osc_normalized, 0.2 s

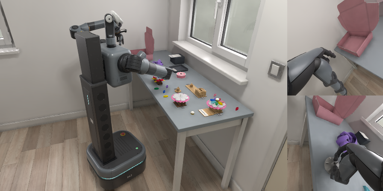R 469 187 9, 0 1 -100, 89 45 0, 5, tips 18 31 107, 25 61 108, 6 44 75, -13 40 67. L 399 481 219, 1 0 -100, -64 -77 0, 71, tips 17 13 122, 29 -105 124, 6 -44 75, -13 -40 67. Base. Camera -576 -1232 757, 51 71 -49, 81 -59 -1

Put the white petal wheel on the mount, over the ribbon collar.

[0.000, -0.001, 0.003, 0.000, 0.000, 0.000, 0.89, 0.000, 0.000, 0.000, 0.000, 0.000, 0.000, 0.000, 0.000, 0.000, 0.000, 0.000, 0.000, 0.000, 0.000, 0.000, 0.000, 0.000, 0.000, -0.48, 0.000, 0.000, 0.000, 0.000, 0.000, 0.000, 0.000, 0.000, 0.000, 0.000, 0.000, 0.000, 0.000, 0.000, 0.000]
